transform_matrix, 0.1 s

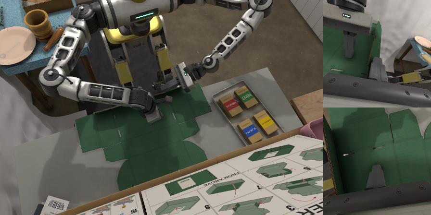R 451 -70 817, 2 38 -93, 100 -4 1, 0. L 364 -17 863, -5 -90 -42, -100 6 0, 0. Base. Camera 859 -235 1821, -39 17 -90, 37 93 1
right matrix: 0.035 0.999 0.023 0.451 0.926 -0.041 0.376 -0.070 0.377 0.008 -0.926 0.817; gripper: 0.000
left matrix: -0.028 -0.998 -0.054 0.364 -0.424 0.061 -0.904 -0.017 0.905 -0.003 -0.425 0.863; gripper: 0.000
base: 0.000 0.000 0.000

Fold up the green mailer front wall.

right matrix: 0.037 0.999 0.014 0.449 0.927 -0.039 0.373 -0.068 0.373 -0.001 -0.928 0.820
left matrix: -0.019 -0.997 -0.071 0.335 -0.410 0.073 -0.909 -0.007 0.912 0.012 -0.410 0.867
